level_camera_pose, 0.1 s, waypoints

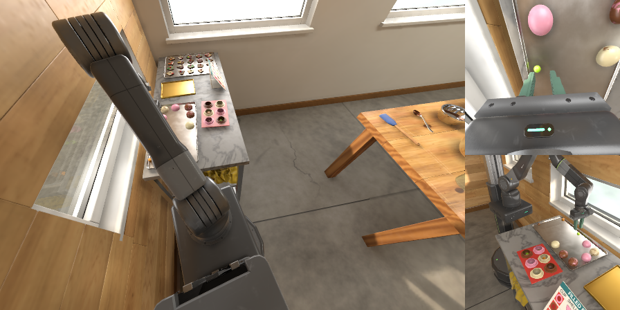R -410 620 637, 0 100 0, 99 -1 15, 30. Base. Camera 692, 0 83 56, 100 0 0
R397655409500600500599499515030 B500500500

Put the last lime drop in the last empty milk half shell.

R394658408500600500599500515030 B500501500
